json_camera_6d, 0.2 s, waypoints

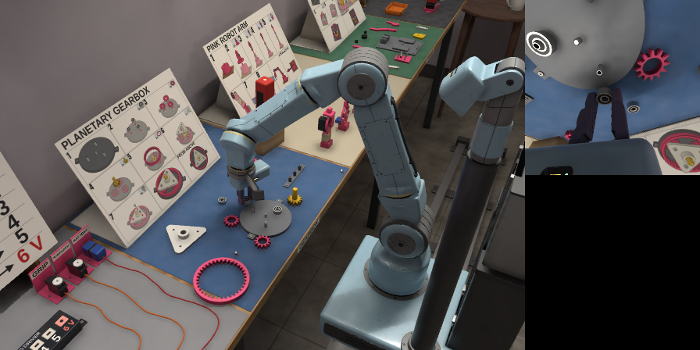R -51 64 1306, 1 78 63, -77 41 -50, 21. Base. Camera 900, -1 -78 -62
{"arm": {"position": [-0.051, 0.064, 1.306], "rotation": [0.642, 0.477, -0.601, -0.767, 0.405, -0.498], "gripper": 0.021}, "base": [0.000, 0.000, 0.000]}

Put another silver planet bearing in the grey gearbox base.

{"arm": {"position": [-0.037, 0.067, 1.283], "rotation": [0.642, 0.476, -0.601, -0.767, 0.406, -0.497], "gripper": 0.000}, "base": [0.000, 0.000, 0.000]}
